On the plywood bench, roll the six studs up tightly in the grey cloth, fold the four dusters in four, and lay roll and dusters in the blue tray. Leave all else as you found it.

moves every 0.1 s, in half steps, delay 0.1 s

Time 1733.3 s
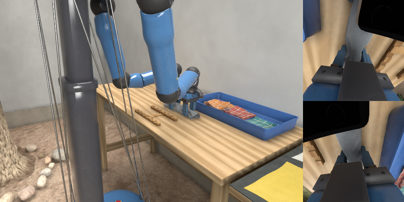C519 R556618539499600503580499560045e521564467 L539619564502600497420500440045e465569534

hold
hold
hold
hold
hold
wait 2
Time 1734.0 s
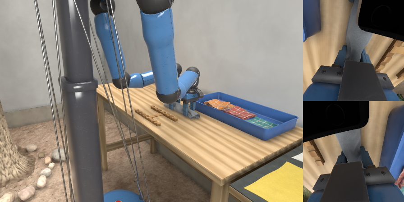C519 R556618539499600503580499560042e521564467 L539619564502600497420500440041e465569535

hold
hold
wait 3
R499500498500500500495 L500500500502500499495
hold
R500500500500500500495
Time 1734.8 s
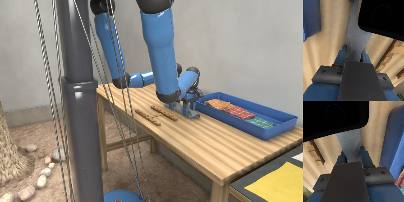C519 R556618539499600503580499560042e521564466 L539619564502600497420500440041e464569534

hold
hold
L500500500500498500490
R499500498500498500494 L500500500500498500494
R499500498
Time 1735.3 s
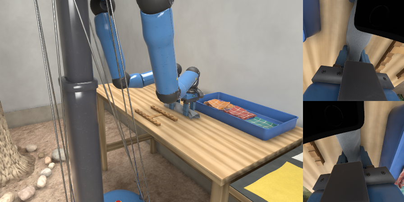C519 R556619539499600503580499560038e521564467 L539619564502600497420500440037e464569534

hold
hold
R499500498498500501490 L500498500500500500490
hold
hold
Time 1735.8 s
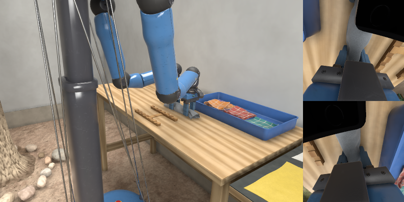C519 R556618539499600503580499560037e521564466 L539619564502600497420500440037e464569534

hold
hold
hold
L500502500
hold
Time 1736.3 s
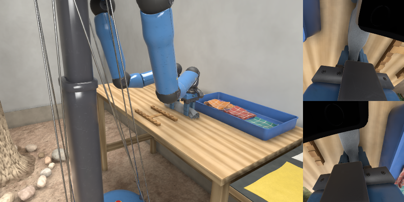C519 R556618539499600503580499560030e521564466 L539618564502600497420500440029e465569534

hold
R500500500500500500500 L500500500
L500500500500500500503
hold
hold
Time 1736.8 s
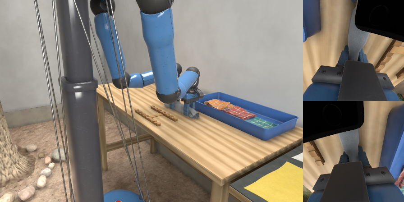C519 R556618539499600503580499559030e521564467 L539618564502600497420500440029e465569534

hold
L500500500500500500497
hold
hold
hold
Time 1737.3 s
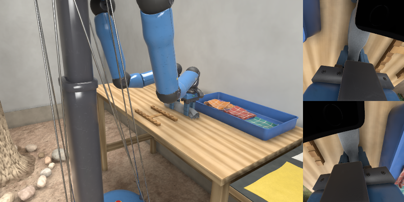C519 R557618539499600503580499559030e521564467 L539618564502600497420500440032e465569535

R500500500500500500495 L500500500500500500493
hold
hold
hold
hold
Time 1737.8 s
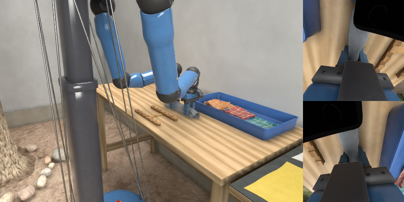C519 R557618539499600503581499559030e521564467 L539618564502600497420500440030e465569535

hold
R500500500500498500490 L500502500500498500490
hold
R500502500500500500494
hold
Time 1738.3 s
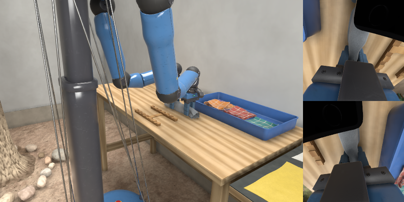C519 R557618539499600503580499559028e521564467 L539618563502600497420500440027e465569535

hold
R500502500500498500490 L501502502500500500490
hold
hold
hold
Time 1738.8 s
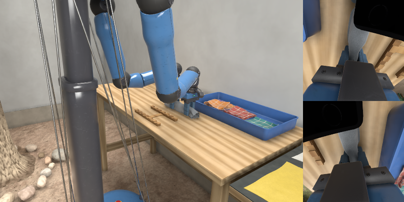C519 R557618539499600503581499559027e521564467 L539618564502600497420499440027e465569535

hold
R497506499500500500490 L500504500500500500490
R499506498500500500490 L500504500500500500490
hold
hold
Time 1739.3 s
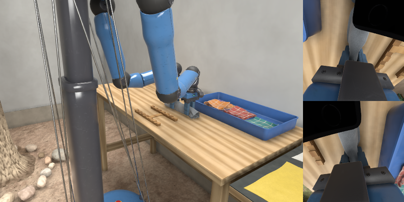C519 R557618539499600503581499559026e521564467 L539618564502600497420500440025e465569535

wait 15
R497506499
hold
hold
R499504498 L500502500
R499502498 L500500500
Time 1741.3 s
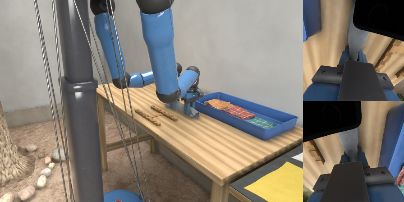C519 R557618539499600503581499559025e521564467 L539618564502600497420500440025e465569535

R497500499 L500498500
R497498499 L500496500
R499496498 L500494500
R499492498 L500492500
R499490498 L500490500
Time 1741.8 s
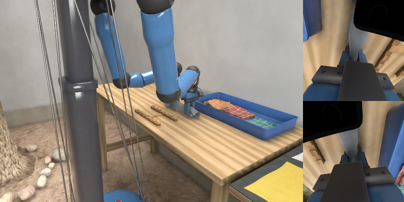C519 R557617539499600503581499559025e521564467 L539617564502600497420499440025e465569535

R497490499 L500490500
R497488499 L500488500
R500486500 L503486501
R500488500 L503486501502498499490
R499490498500498500490 L500488500502498499490
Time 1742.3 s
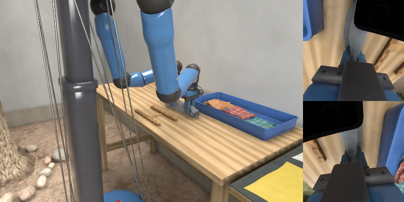C519 R557614539499600503581499559022e521564467 L539614564502600497420500441020e465569535

R497488499500498500490 L500486500500498500490
R497488499500500500490 L500486500500500500490
R499486498500500500490 L500486500
R499488498 L500488500
R498490501 L500488500
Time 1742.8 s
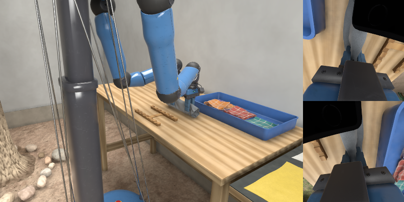C519 R557612539499600503581499559020e521564467 L539612564502600497419500441019e465569535

R498490501 L500490500
L500492500
R499494498 L502494499
hold
hold
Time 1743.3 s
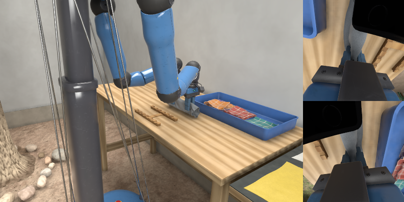C519 R557611539499600503581499559019e521564467 L539611564502600497419500441019e466568535

L500496500
hold
R497494499 L500494500
R497492499 L500492500
R500488500502498499500 L500488500501498497500
R500486500 L503484501
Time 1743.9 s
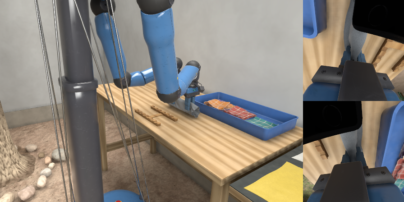C519 R557610539499600503581499559019e521564467 L539610564502600497419500441019e466568535

R500484500503498497500 L503482501503498497500
R500482500 L503482501
R500480500503500497500 L503480501503498497500
R501478502503500497500 L503478503502498495500
R500480500503498497500 L503478501502498495500
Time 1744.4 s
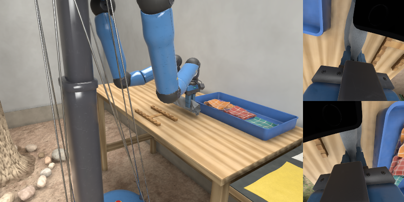C519 R557606540502600505581495559019e521564467 L540606564505600499420503441019e466568535

R500480500503498497500 L503478503503498497500
R501480502503500497500 L503480503503498497500
R501480502503500497500 L503480503503498497500
R501480502503498497500 L503480503503498497500
R503482501503498497500 L505480502503498497500
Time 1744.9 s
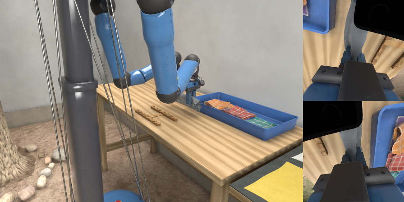C519 R558602540505600508580491559019e520564467 L540602565508600501420507441019e466569535

R503482503503500497500 L506482504505498496500
R503482503503500497500 L506482504504498494500
R504482505503498497500 L507480506
R506482504503498497500 L509480505503498497500
R506482504502500495500 L509480505504498494500
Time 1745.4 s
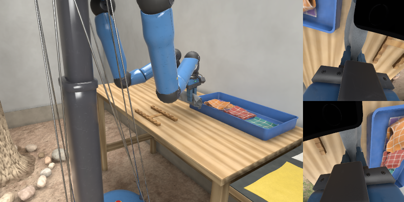C519 R560598541508599510580487559019e521564467 L542597566511599504420512441019e466568535

R506482504502500495500 L510482507
R507482506503500497500 L510482507503498497500
R507482506503500497500 L510482507503498497500
R506484504503498497500 L509482505502498495500
R506486504503498497500 L509484505503498497500
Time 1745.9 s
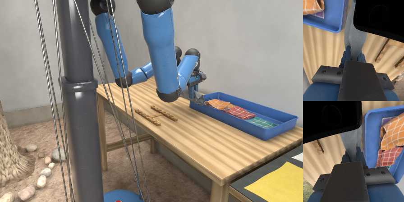C519 R562594543512598512580483558019e521563468 L545594567515599506421516441019e468568535

R504486505 L506486504503498497500
R503488503501500497500 L506488504
R501492502 L503492503501498497500
hold
L500494500
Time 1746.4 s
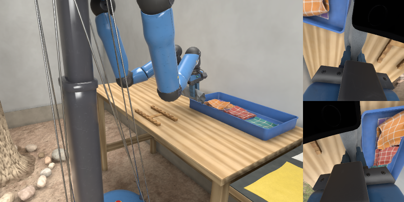C519 R564592544514598514579481558019e522563469 L546592568517598508421518441019e469568536

hold
hold
R497496499
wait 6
R505496496 L507496495
R513496490 L516496491
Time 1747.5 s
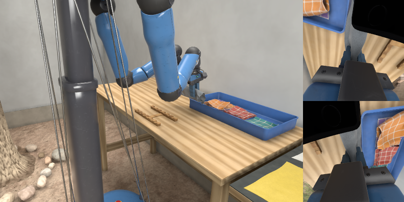C519 R564592544514598514579481558019e522563469 L546592568517598508421519441019e469568536

R518496486 L523496488500500500500
R523498483501502502500 L527496486
R527498482 L531496482498500501500
R531496480498500501500 L533496481
R532496479 L535494480500500500500
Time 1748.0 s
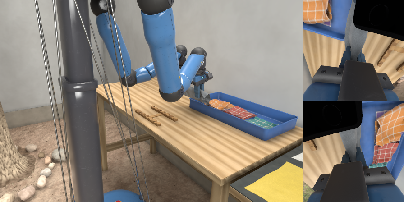C519 R571592540513598513580481557019e524563468 L553592564516598507420517442019e473566536

R532496479499500503500 L538496481498500501500
R532496479499502503500 L538496481498500501500
R533496481 L536496482498500501500
R531496482498500501500 L534496483498500501500
R530496483499500503500 L533496486498500501500
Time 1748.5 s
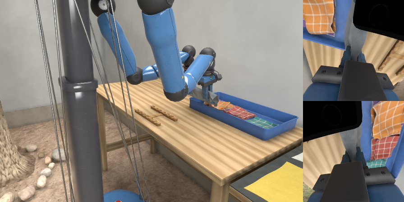C519 R579592535512599512581483556019e528562468 L562592560515599506419515443019e482563536

R525498487499502503500 L529496487
R524498490 L526496491499500503500
R520496491498500501500 L525496491
R519496494499500503500 L522496495498500501500
R518498496499500503500 L522498495
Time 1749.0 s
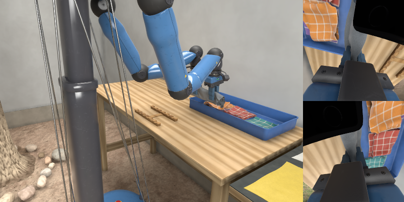C519 R587593532510599510582486555019e532561468 L571593557512599504418512444019e489560537

R518500496499500503500 L522498495499498503500
R518500496499500503500 L520498496497498503500
R518500496499500503500 L523498497
R518502496497500503500 L521500497498500501500
R516500497497500503500 L519500498497500503500
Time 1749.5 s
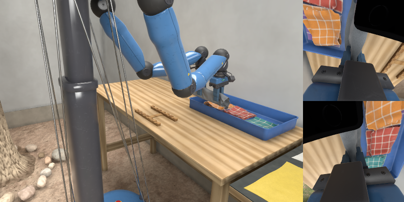C519 R593594531507599508583489555019e536559470 L577594556510600502417509444019e495556537

R514502498497500503500 L516502497
R512502497497500503500 L514502498499500503500
R510502498499500503500 L514502498497500503500
R508502499499500503500 L513502499
R504504500497498503500 L506504499499498503500
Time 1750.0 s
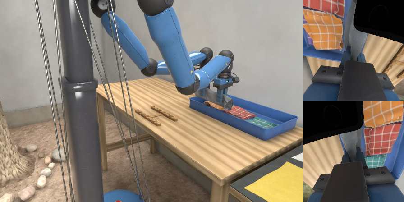C519 R597596530504600506584494554019e540556471 L581595556506600500416505445019e500552538

R503502501497498503500 L504502500497498503500
R500504500 L502502499
R498506501499500503500 L500504500499498503500
R497508499500500504500 L500508500499498503500
R497508499499498503500 L500508500497498503500
